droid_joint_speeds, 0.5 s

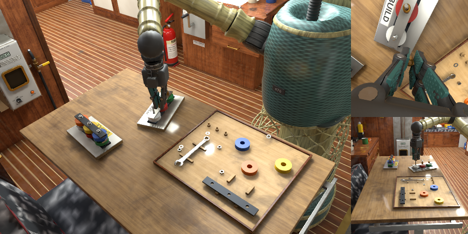R joints 133 44 59 110 -61 -82 18, 667 -184 980, 0 1 -100, -61 79 0, 11. Torso joints 455. Camera 1129 587 1653, -43 -63 -64, -78 62 -9

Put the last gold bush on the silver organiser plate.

[-0.01, 0.13, -0.05, 0.00, -0.08, -0.04, -0.26, 0.93, -0.001]
